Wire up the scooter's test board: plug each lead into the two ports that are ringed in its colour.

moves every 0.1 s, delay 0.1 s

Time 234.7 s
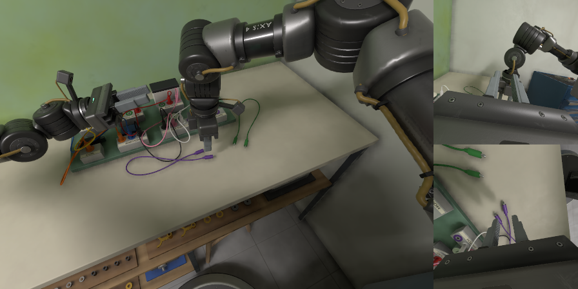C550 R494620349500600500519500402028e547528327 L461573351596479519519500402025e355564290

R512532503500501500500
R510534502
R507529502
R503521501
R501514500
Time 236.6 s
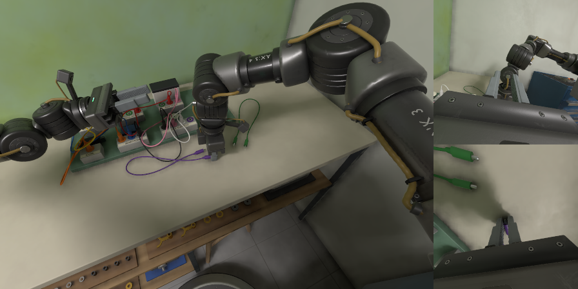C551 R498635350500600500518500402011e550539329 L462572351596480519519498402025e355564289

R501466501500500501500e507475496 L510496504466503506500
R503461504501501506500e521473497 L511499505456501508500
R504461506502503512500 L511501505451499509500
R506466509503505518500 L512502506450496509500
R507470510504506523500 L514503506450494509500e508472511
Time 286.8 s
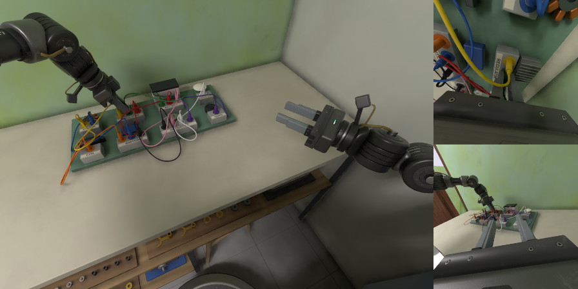C550 R541586350419500558558500581044e647558283 L422621392532593515460499592011e388540321

L500503499
hold
hold
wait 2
L500501499499500500510
L500500499499500500508
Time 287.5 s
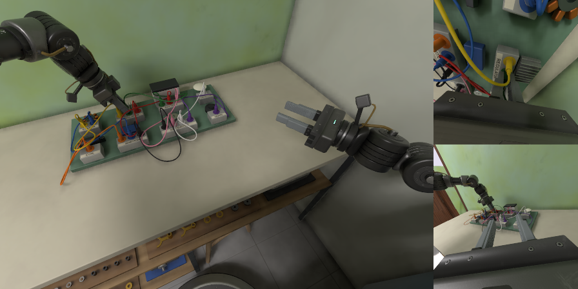C550 R541586350419500558558500581044e648558283 L422620392532594514460500592011e389540321

hold
L500498499
L497492498
L494481496
L488465492
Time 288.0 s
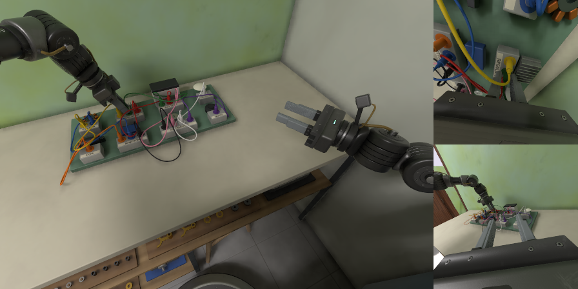C551 R541586350419500558558500581044e648558283 L422620391532594514460500592019e389539321

L485451486500500500525
L487446470e473464471
L492450453
L498458439
L501464434
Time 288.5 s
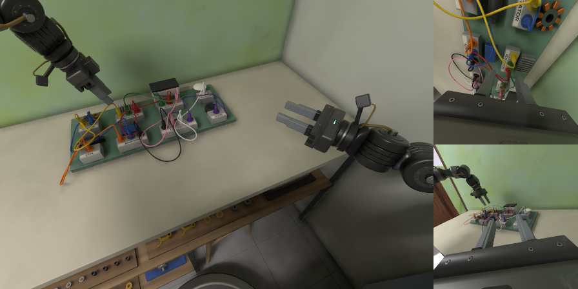C551 R541586350419500558558501581044e647558283 L417600381531594514460500592044e379526310

L503472437
L503478444e471492462
L503485459
L502490472
L502496486
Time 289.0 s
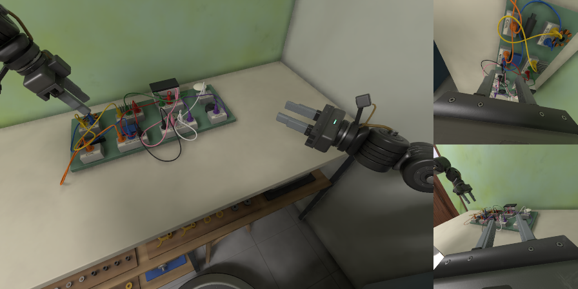C550 R541585350419500558558500581044e648558283 L417587355531594515460499591044e363521292

hold
hold
hold
hold
hold
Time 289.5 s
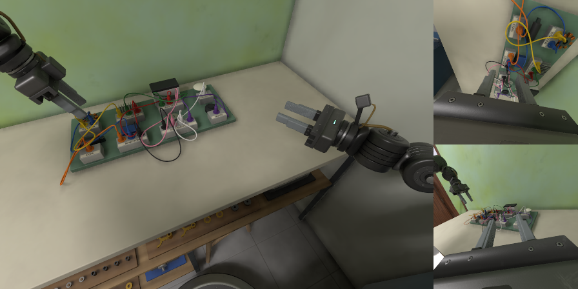C551 R541586350419500558558500581044e648558283 L418586351531594514460500592044e361521290

hold
hold
hold
hold
hold
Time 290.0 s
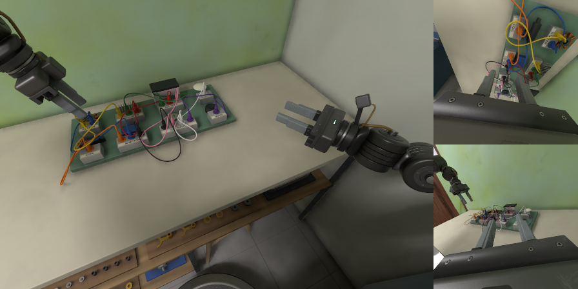C551 R541586350419500558558500581044e648558283 L418586351531594513460500592044e361521290

hold
hold
hold
hold
hold
